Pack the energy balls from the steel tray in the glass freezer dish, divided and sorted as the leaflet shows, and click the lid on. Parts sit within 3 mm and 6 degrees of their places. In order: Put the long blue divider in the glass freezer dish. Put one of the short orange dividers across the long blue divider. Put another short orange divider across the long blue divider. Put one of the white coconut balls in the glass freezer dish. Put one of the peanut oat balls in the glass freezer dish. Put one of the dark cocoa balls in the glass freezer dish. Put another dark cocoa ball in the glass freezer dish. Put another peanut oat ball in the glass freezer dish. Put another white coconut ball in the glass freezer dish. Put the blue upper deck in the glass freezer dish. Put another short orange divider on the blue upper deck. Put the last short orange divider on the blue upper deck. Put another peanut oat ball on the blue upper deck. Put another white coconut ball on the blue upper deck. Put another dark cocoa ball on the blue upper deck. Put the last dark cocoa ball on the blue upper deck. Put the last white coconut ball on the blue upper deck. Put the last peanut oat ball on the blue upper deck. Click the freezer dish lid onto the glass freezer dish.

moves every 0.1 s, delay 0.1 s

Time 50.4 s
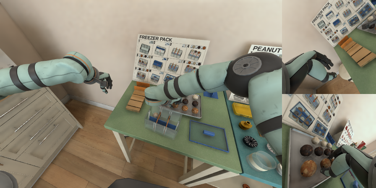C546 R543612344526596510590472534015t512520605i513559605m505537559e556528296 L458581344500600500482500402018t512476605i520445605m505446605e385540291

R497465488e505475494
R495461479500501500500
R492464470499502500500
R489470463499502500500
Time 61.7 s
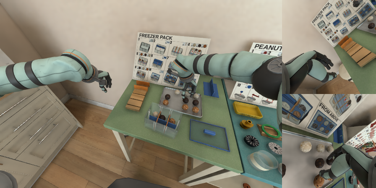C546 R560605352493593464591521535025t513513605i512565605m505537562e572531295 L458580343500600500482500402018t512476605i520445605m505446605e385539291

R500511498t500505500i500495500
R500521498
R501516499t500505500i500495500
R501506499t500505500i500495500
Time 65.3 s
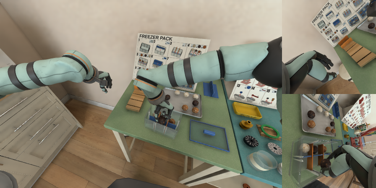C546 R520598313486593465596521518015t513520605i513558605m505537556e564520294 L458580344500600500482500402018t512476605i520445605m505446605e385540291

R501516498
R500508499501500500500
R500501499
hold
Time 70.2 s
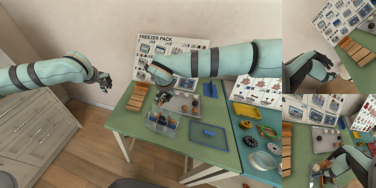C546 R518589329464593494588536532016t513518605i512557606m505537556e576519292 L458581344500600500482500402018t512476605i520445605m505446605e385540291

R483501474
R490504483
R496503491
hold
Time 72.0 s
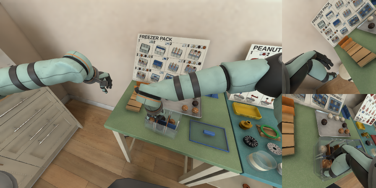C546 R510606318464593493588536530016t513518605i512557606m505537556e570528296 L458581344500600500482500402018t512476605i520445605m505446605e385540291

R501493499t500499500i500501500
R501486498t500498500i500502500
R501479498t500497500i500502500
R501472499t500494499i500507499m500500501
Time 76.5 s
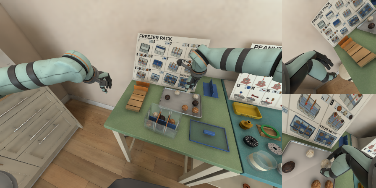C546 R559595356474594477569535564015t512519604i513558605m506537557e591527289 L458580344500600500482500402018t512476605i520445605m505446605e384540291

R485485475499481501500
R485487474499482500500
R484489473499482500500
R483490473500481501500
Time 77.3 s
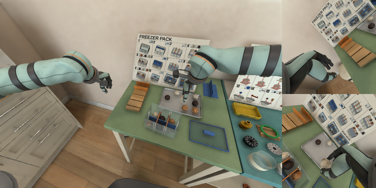C546 R545587333491594466524535591015t512519604i513558605m506537557e600518281 L458581344500600500482500402018t512476605i520445605m505446605e385540291

R483497472499481500500
R483498472500481501500
R483499472500482501500
R483501472499482500500
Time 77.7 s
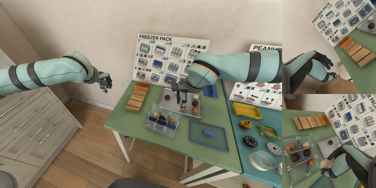C546 R538587321501594465497535594015t512519604i513558605m506537557e601516279 L458581344500600500482500402018t512476605i520445605m505446605e385540291

R483502472499482500500
R484503474499483500500
R488505480499486500500
R492506486500490501500
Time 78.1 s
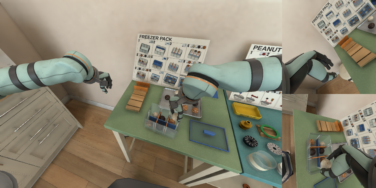C546 R532588311510594466475535590015t512519604i513558605m506537557e600516279 L458581344500600500482500402018t512476605i520445605m505446605e385540291

R496503493500495501500
R499500497
hold
hold
R501510499
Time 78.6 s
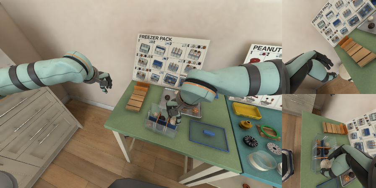C546 R530590308513593467467535587015t512519604i513558605m506537557e600517280 L458581344500600500482500402018t512476605i520445605m505446605e385540291

R501521500
R501527500
R501527499
R500522498500499500500
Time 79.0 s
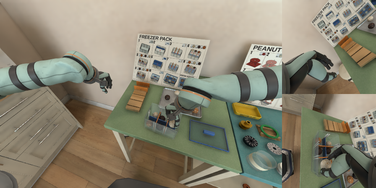C546 R530596308513593467467536587015t512519604i513558605m506537557e599522283 L458581344500600500482500402018t512476605i520445605m505446605e385540291

R500516498
R500508499
Rt502505500m500500499
hold
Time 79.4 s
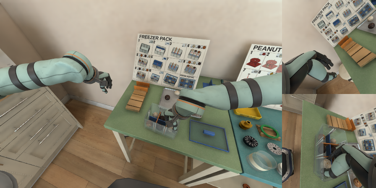C546 R530606308513593466466536587015t512519604i513558605m506537557e598526284 L458581344500600500482500402018t512476605i520445605m505446605e385540291

hold
R501498499t501503499i500497499
R501497499t499500500i500499500m500500501
R500496498t499499499i500501500
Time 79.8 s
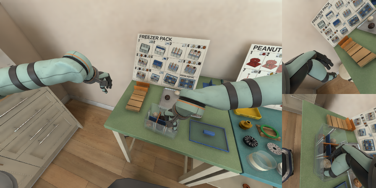C546 R530606308513593466466536587016t513519605i513558605m506537556e598527284 L458581344500600500482500402018t512476605i520445605m505446605e385540291

R500494498t499498500i500502500
R501486499t500497500i500502500
R501478499t500496500i500503500
R500472498t501494500i500506500m500500502
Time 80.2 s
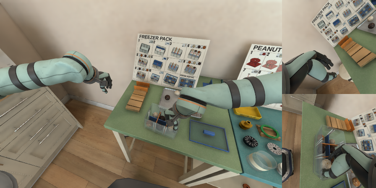C546 R530603308513593467466536587018t512517604i513560606m506537557e599525283 L458581344500600500482500402018t512476605i520445605m505446605e385540291

R501468498500501500500t501494500m500500504
R503471499502506500500t501497500m500500504
R506476500503512500500t501500500i500501500m500500503
R511478503505515501500t500501500m500500502
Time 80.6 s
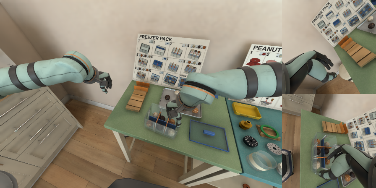C546 R530591308511594467470534589026t513512604i513565606m506536560e600517280 L458581344500600500482500402018t512476605i520445605m505446605e385540291

R517478505505517501500t500501500
R522481506505518501500
R524485507506518501500
R525489507506518501500
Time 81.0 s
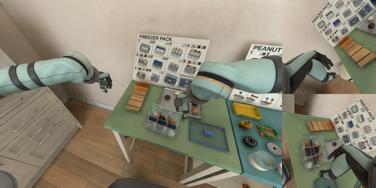C546 R537582311502596473493527596025t513513604i513566606m506536562e605512274 L458581344500600500482500402018t512476605i520445605m505446605e385540291

R526491508505519500500
R527493508505518500500
R527494508506518501500
R527496508506518501500
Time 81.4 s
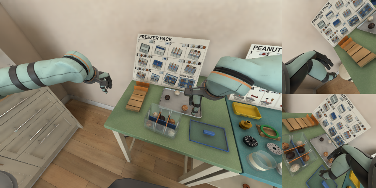C546 R548579315494598481519519596025t513513604i513566606m506536562e610511268 L458581344500600500482500402018t512476605i520445605m505446605e385540291

R527497508506518500500
R527498508506518500500
R526499508506518500500
R527500508505518500500
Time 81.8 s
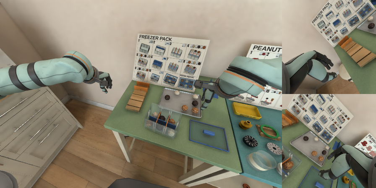C546 R559578320489599493545512588025t513513604i513565606m506536562e615512263 L458581344500600500482500402018t512476605i520445605m505446605e385540291

R527500509505518501500
R526501509506518501500
R526502508506518500500
R526503508506518500500
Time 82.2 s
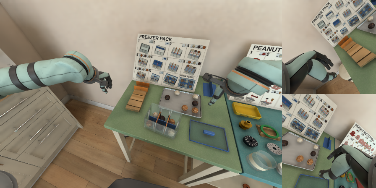C546 R571578324487599504568506573025t513513604i513565606m506536562e617513260 L458581344500600500482500402018t512476605i520445605m505446605e385540291

R526503507506519501500
R525504507506518501500
R524506507505517500500
R519507506504514500500
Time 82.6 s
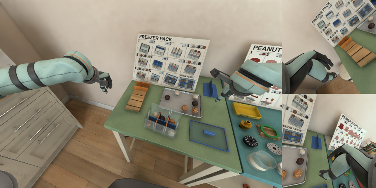C546 R582580329488598516585502552025t513513604i513565606m506536562e619516259 L458581344500600500482500402018t512476605i520445605m505446605e385540291

R512507503504510500500
R506503501503506500500
hold
R500499499
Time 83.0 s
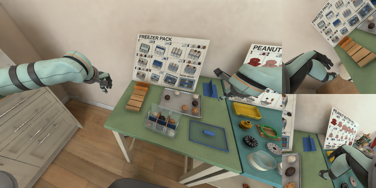C546 R589583331491597523593500537025t513513604i513565606m506536562e619518260 L458581344500600500482500402018t512476605i520445605m505446605e384540291

hold
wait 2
R499499499
hold
hold
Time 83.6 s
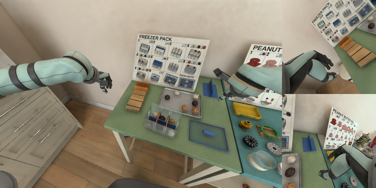C546 R588584331491597523593500537025t513513604i513565606m506536562e619518260 L458581344500600500482500402018t512476605i520445605m505446605e384540291

hold
B500496503
B501484512
B503469524
B505457533
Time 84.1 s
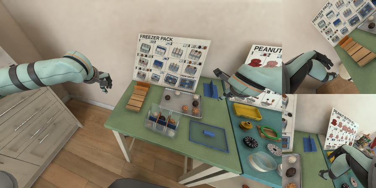C546 R589583331491597523593499537025t513513604i513565606m506536562e621518260 L459581344501600500482500402018t512476605i520445605m505446605e387540291

B506451537
L505498499500500501500 B505452535
B504461529
B502475519
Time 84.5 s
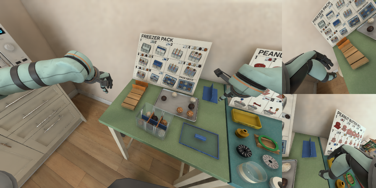C546 R588584331490597523593501537025t513513604i513565606m506536562e617518261 L458581344500600500482500402018t512476605i520445605m505446605e383540292

hold
hold
hold
hold
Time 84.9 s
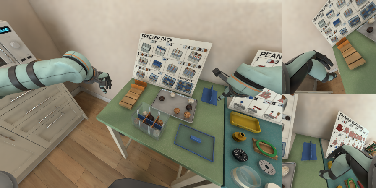C546 R587584331491597523593500537025t513513604i513565606m506536562e618518261 L457581344500600500482500402018t512476605i520445605m505446605e384540291

hold
hold
hold
hold
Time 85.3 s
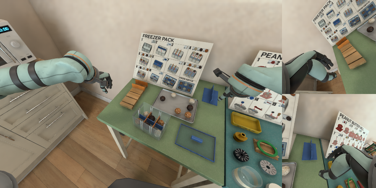C546 R588584331491597523593500537025t513513604i513565606m506536562e618518260 L458581344500600500482500402018t512476605i520445605m505446605e384540292

hold
hold
hold
Rt500497501i501505501m499500506
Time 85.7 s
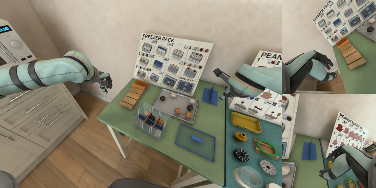C546 R588584331491597523593500537025t513513604i513565606m506536562e619518260 L458581344500600500482500402018t512476605i520445605m505446605e385540292

Rt500489501i503513501m499505522
Rt500481500i506520499m499525538
Rt500480498i505517498m501544536
Ri502509498m503549523
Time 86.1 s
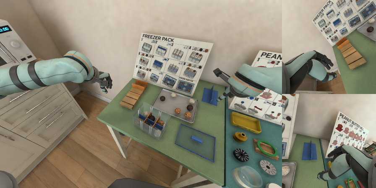C546 R588584331491597523593500537036t513507605i515574607m503537575e619518260 L458581344500600500482500402018t512476605i520445605m505446605e385540292

Ri502505499m501531508
Rm500517500
Rm499507500
hold
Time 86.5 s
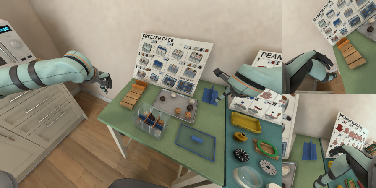C546 R588584331491597523593500537080t513490603i520589604m506586606e619518260 L458581344500600500482500402018t512476605i520445605m505446605e385540292

R501499501501502500500t500509501i500493501m499495500 L497498500
R503500507502505500500t500515501i500488501m500488500 L488496502
R506502514504509500500t500516501i500488501 L480495504
R508503520505513500500t500513500i500489500m500489500 L475496506
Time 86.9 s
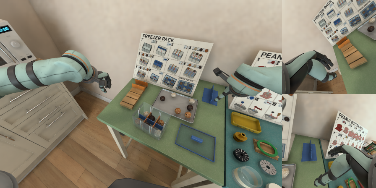C546 R589584332491597524594500535079t513494604i520585605m505587606e618518262 L457581344500600500482500402018t512476605i520445605m505446605e383539290

R509504523506516499500t500513500i500489500m500488500 L475498506
R510506524507517499500t500514500i500489500m500488500 L481501504
R510507524507516499500t500514500i500489500m500488500 L489503502
R510508524507516500500t500511500i500488500m500488500 L496501500
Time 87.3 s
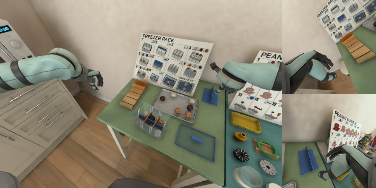C546 R593586342498595532599497515048t513511604i520571606m505572606e613521270 L447580347500600500482500402018t512476605i520445605m505446605e379536283

R510509523507517500500t500503500i500489500m500488500 L499499499500501500500
R509511522507517499500t500502500i500494500m500494500e477511524
R509513522506516499500t500499500m500499500e474510524
R508514521507516499500t500505499i499497499m500498499e474513522
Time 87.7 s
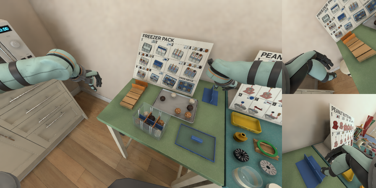C546 R598591354508591541599497486022t513522605i520556606m505557606e605526279 L445581347500600500481500402018t512476605i520445605m505446605e378536282

R507517518507516499500t500502500i500498500e475520521 L501499499
R506519513506516499500t500503499i500497499e477524518
R504520508506513500500t500499500i501500500m500499500e482525514
R502517503504509500500t500501500i500499500e487519508
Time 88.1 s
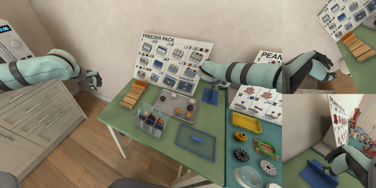C546 R601599363520587545592499462018t513524604i520554605m505555605e595534288 L445581347500600500481500402018t512476605i520445605m505446605e379536282

R501511500502505499500t500504500i500498500m500498500
R500505499t500504499
R500500498501500500500t500499500i500501500m500500501
Rm500501500
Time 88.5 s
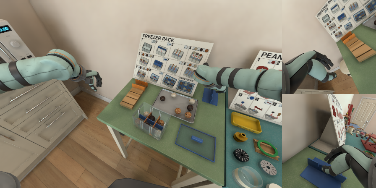C546 R602605364525585546589500454015t513526604i520553605m505554605e591539290 L445581347500600500481500402018t512476605i520445605m505446605e378536282

Rm500501500
R501499499
Rt500500501i500499500m500499500
R501505498t500504500i500495500m500495500
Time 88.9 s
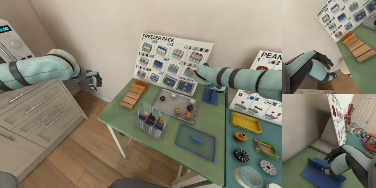C546 R602605364524585547589500454017t513524604i520554605m505554605e591539290 L445581347500600500481500402018t512476605i520445605m505446605e378536282

R501513498t500504500
R500513498t500505500i500495500m500495500
R500509498t500504500i500495500m500495500
R501504498t500504500i500495500m500495500
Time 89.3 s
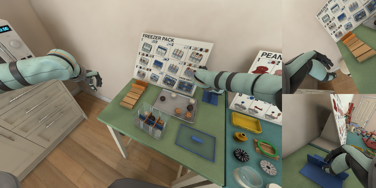C546 R602610364524585547589500454008t513528604i520549605m505549605e591542290 L445581347500600500481500402018t512476605i520445605m505446605e378536282

Rt500504500i500495500m500495500
Rt500504500i500495500m500495500
R500498499t500504500
Rt501511496i498494497m499495497
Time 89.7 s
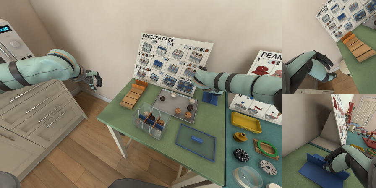C546 R602611364524585547589500454001t513531605i521545606m505544606e591543291 L445581347500600500481500402018t512476605i520445605m505446605e378536282

Rt503525488i496488494m499489493
R501496499t505536477i495483490m498484488e496496502
R500491498i495483490m498484489e497491501
R497484491500496499500t505535478i495481490m497482489e506483496
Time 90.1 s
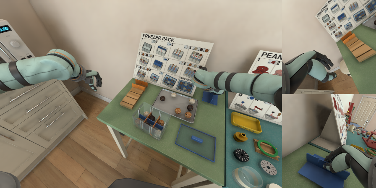C546 R602610364524585547589500454000t513534604i520543605m507543605e590542291 L445581347500600500481500402018t512476605i520445605m505446605e378536282

R493478482500491499500i495480490 L500498498
R486472475500487498500
R478468470500484497500
R471468469499482497500
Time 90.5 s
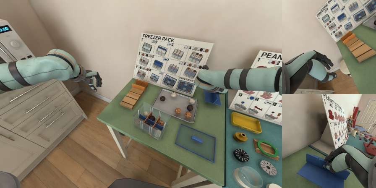C546 R597600356519584551595498468000t513534604i520543606m505543605e596531286 L445581347500600500481500402018t512476605i520445605m505446605e378536282

R466471470499482497500
R461475473499482497500
R459478474499482497500
R457481475499481497500
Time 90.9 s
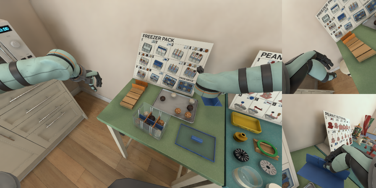C546 R581588344509583555600493495000t513534604i520543606m505543605e600516280 L445581347500600500481500402018t512476605i520445605m505446605e378536282

R455483477499481497500
R453485478500482497500
R452487479500482497500e475482505
R452489481499481496500e472481505
